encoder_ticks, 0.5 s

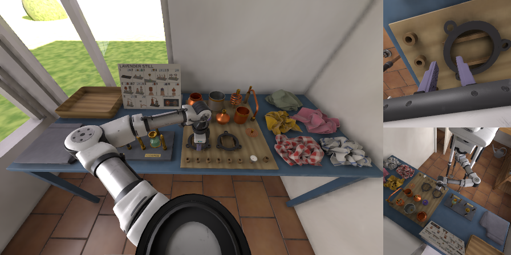R joints -59 91 92 126 -90 -87 23, 630 -25 63, 1 0 -100, 100 1 1, 36. Torso joints 576. Base. Camera 249 2 607, 68 2 -74, 3 -100 0
1372,3089,3100,3482,1030,1058,2310,36,576,0,0,2048

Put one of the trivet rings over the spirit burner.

1377,3057,3149,3471,1079,1078,2313,36,576,0,0,2048
